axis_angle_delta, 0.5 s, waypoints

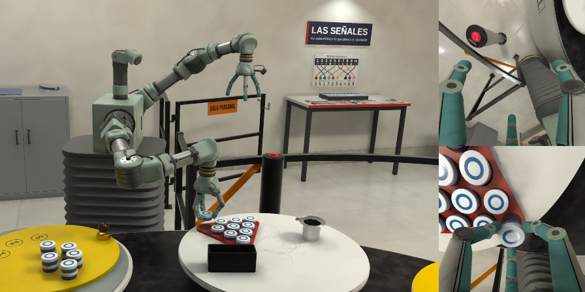R 405 -447 150, 0 0 -100, -98 21 0, 40, tips 0 -29 146, 24 13 146, -25 14 146. L 560 102 500, 0 0 -100, 0 -100 0, 142, tips 0 82 147, 71 -41 147, -71 -41 147. Base. Camera 394 -2067 837, 3 97 -26, 100 -2 4

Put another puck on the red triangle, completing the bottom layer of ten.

right position: 0.0 0.0 -2.1; gripper: 2.6; thumb: 0.0 0.8 -0.3; index: -1.1 -0.6 -0.5; middle: 1.1 -0.6 -0.4
left position: 0.0 0.0 0.0; rotation: -0.68 -0.72 0.11 0.1
base: 0.0 0.0 0.0
